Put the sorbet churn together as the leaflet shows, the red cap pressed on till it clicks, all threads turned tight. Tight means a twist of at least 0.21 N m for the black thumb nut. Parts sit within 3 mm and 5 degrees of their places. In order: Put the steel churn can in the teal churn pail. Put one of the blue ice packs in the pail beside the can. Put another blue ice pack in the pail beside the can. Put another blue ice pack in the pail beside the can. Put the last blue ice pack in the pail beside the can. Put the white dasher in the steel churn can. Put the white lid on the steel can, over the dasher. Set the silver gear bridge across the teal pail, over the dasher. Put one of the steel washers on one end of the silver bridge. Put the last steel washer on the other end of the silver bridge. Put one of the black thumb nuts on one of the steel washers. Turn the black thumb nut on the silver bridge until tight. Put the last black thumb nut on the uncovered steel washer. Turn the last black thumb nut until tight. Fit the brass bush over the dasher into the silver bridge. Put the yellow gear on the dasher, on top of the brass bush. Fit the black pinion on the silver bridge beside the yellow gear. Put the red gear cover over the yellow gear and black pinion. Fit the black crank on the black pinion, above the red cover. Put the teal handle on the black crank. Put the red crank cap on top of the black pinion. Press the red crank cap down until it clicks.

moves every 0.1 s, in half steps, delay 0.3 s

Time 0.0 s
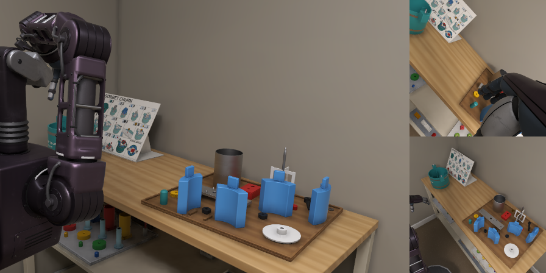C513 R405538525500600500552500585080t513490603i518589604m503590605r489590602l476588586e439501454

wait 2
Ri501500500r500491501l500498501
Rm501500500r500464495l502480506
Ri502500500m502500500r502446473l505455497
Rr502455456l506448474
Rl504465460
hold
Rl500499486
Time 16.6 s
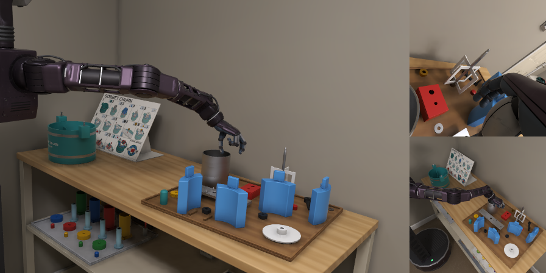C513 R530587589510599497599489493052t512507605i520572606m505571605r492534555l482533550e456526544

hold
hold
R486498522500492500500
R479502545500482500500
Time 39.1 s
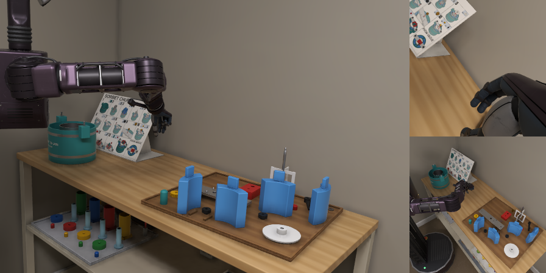C513 R467581613503599512534488593021t513525603i519558605m505558604r492534554l482533549e462520519

R598508384493512503500t499492502i501504501l500500501
R598508384493514503500e489500429
R598508384494514501500e490512437
R597508386494514501500e489522443
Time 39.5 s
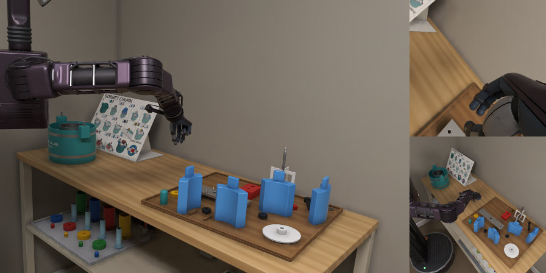C513 R486583590502600508543492590022t512523604i520557605m505558605r492534555l482533550e462519502

R598510384494512501500e491530453
R597510386494512501500e490528466
R595508388494512499500e496530479
R587508397494512499500e500530492
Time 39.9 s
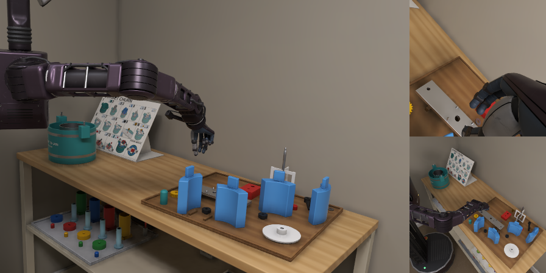C513 R506585567501600504551496586024t512521604i520558605m505558605r492534555l482533550e460523490

R566514419496510499500
R543520445498506500500
R519516473498504500500
hold
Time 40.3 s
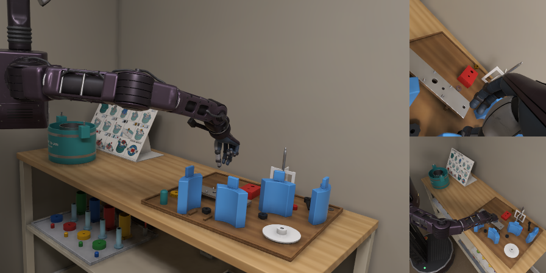C513 R524587545500600501558499582025t512521604i520558605m505558605r492534555l482533550e459529488

hold
hold
R498498502
R499506504
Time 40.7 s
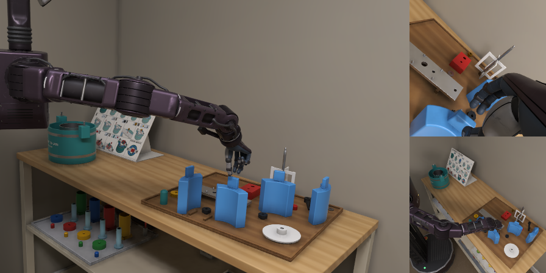C513 R528590540500600500560500580025t512521604i520558605m505558605r492534555l482533550e459531489

R501520506
R501532506
R501536504
R497528504
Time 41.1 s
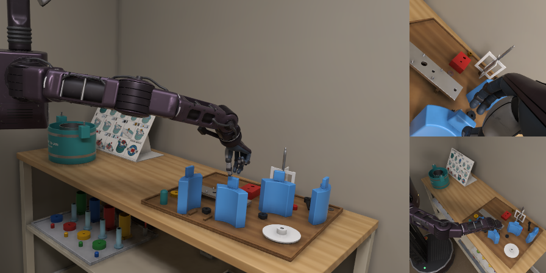C513 R529590540500600500560500580025t512521604i520558605m505558605r492534555l482533550e460532490

R498514502
hold
hold
hold
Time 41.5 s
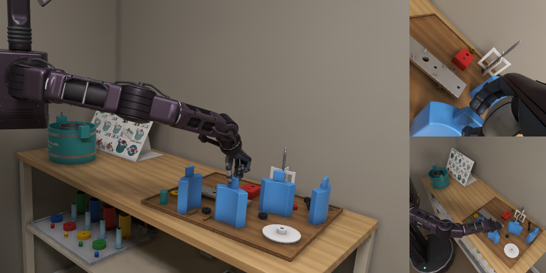C513 R529597541500600500560500580025t512521604i520558605m505558605r492534555l482533550e460535492

Rt500504500i500496500m500495500
hold
Ri500496500m500495500
Rt500503500i500496500m500495500
Rt500503500i500496500m500495500
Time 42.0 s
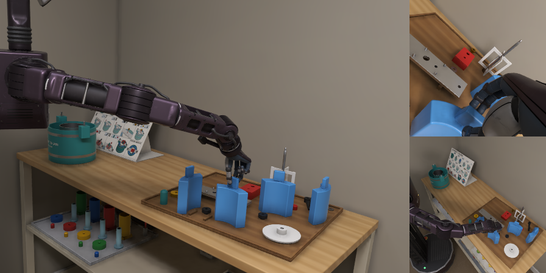C513 R529597541500600500560500580019t512523604i520555605m505555605r492534555l482533550e460536492

Ri500496500m500495500
Rt500503500i500495500m500495500
Rt500504500i500496500m500500499
Rt500499500i500495500m500500499
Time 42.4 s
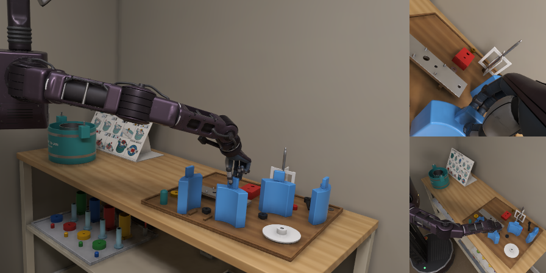C513 R529597541500600500560500580011t513526604i520551605m505550606r492534555l482533550e460536492

Rt500503499i499498499m500496498
Rt501511497i498495498m500492498r500500498l500500498
Rt502520493i498492496m499489496
R496486501t502521492i498491496m499490495r500500497l501500498
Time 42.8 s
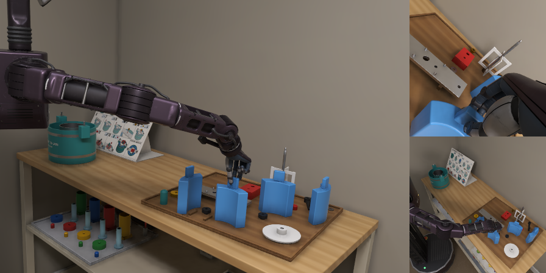C513 R529597541500600500560500580010t512526604i521548606m505549605r492534555l482533550e460536492

R496466501t502521492m499489495l501500498
R498434502i498491497r500500498
R496408501r500500498l500500498
R496386501r500500498l500500498e498438491
